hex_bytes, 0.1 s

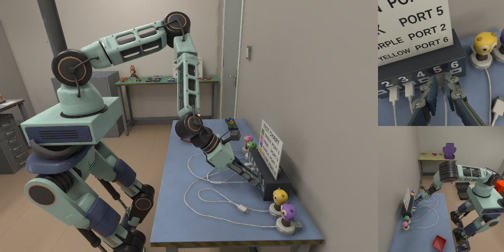R 198 441 539, 73 68 -2, -3 0 -100, 15. Camera 497, -1 42 91, 100 3 0

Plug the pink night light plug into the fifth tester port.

7FA801800800800800C7F
